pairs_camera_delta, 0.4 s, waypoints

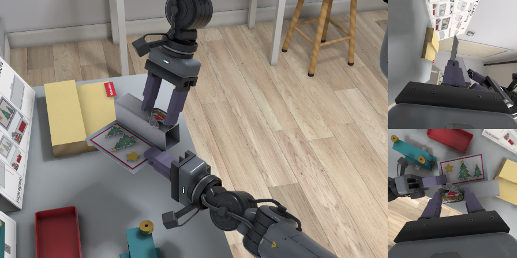R -67 -35 1101, -28 89 37, -74 -45 50, 54. L -82 54 1105, -74 -45 51, 2 -76 -65, 2. Camera 911, 2 -76 -65

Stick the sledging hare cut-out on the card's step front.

R: position x=+0 y=+3 z=+3 rotation rx=+0.0 ry=+0.0 rz=+0.1 grip=+15 | L: position x=+0 y=+0 z=+0 rotation rx=+0.0 ry=+0.0 rz=+0.0 grip=-1
